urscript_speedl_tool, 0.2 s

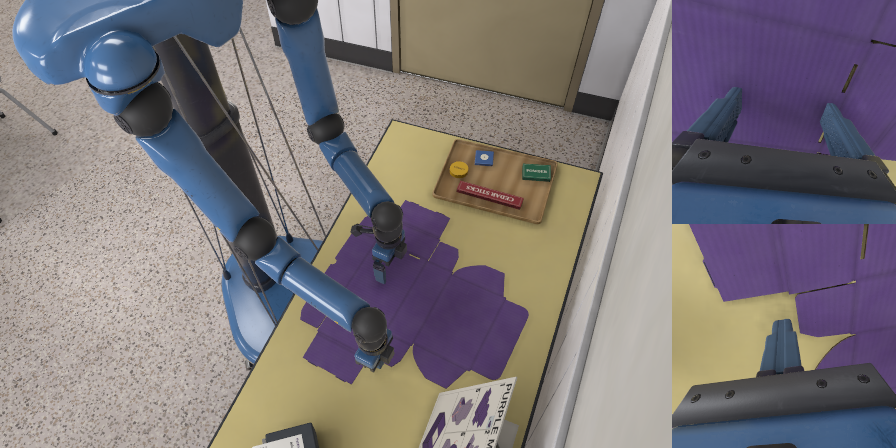R -49 1384 569, 2 100 3, 52 -4 85, 0. L -3 1403 859, 0 100 0, 51 0 86, 94. Base. Camera 2189, -9 81 58, 99 11 0

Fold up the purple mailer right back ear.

speedl(in_tool([0.000, 0.000, 0.000, 0.00, 0.00, 0.00]), a=5) # right
rq_move(255) # right
speedl(in_tool([0.001, 0.001, 0.076, 0.00, 0.00, 0.00]), a=5) # left
rq_move(0) # left
set_base([0.000, 0.000, 0.00])
